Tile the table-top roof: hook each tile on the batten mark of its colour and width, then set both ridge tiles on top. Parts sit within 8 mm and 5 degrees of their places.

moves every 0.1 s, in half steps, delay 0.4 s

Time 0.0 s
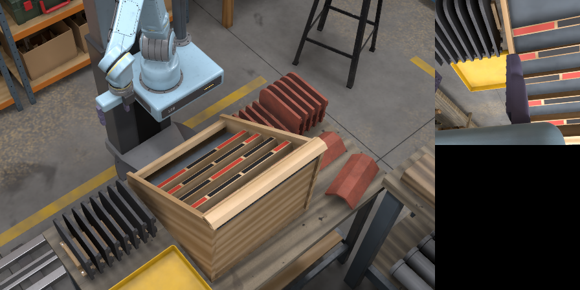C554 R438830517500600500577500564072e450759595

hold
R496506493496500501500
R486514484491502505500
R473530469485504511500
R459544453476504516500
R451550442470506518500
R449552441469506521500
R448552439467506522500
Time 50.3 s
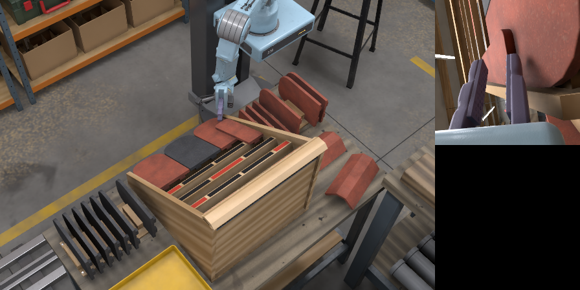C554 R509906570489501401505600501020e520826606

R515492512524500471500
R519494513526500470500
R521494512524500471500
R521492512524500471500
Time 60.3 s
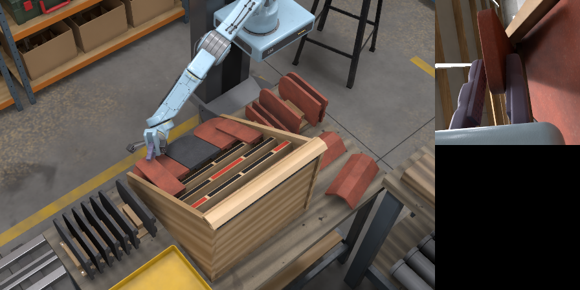C554 R450895511490489401510599488020e503853607

R489516523506498494500
R499504522508494485500
R504498520511492475500
R506494519513492470500
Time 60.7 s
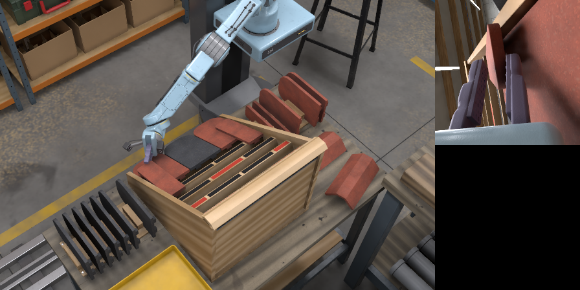C554 R447904516490498401503600498020e502855607

R508496518516490467500
R510498518516490467500
R511498515515490468500
R513500513514490466500
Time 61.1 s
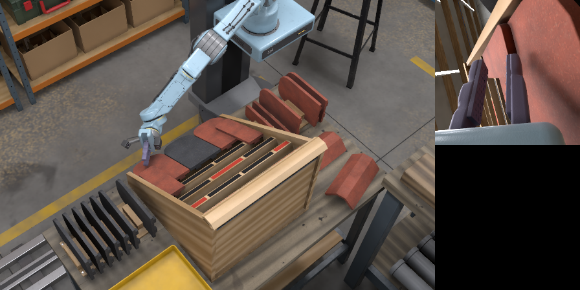C554 R446906520494505400513599504020e500852609

R512500511514490466500
R510500511515490468500
R512500511515490468500
R512500511515490468500
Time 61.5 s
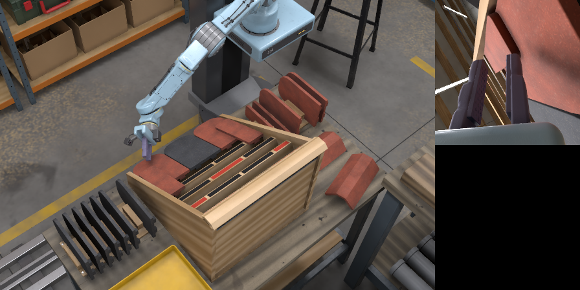C554 R448905524503517401536592517020e498845611

R512500511515490468500
R512500511515490468500
R512500511515490468500
R510500511515490468500
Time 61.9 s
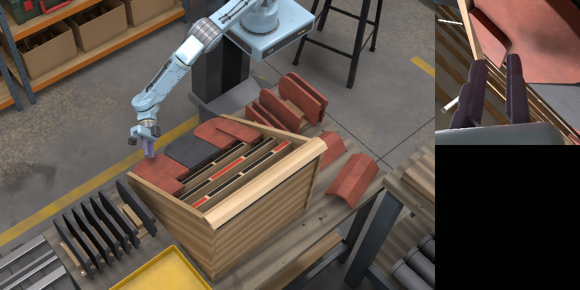C554 R451905527517526405557576531020e494843614

R511500513515490468500
R513500515515490468500
R515500518515490468500
R518498522515490468500
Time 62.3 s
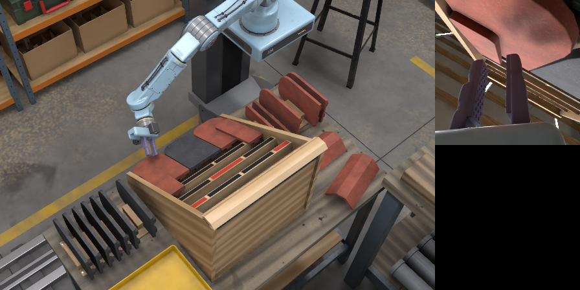C554 R453905529529530409569559542020e491843616

R519498525515490468500
R520498529513490468500
R520498534513490468500
R518498530512492473500
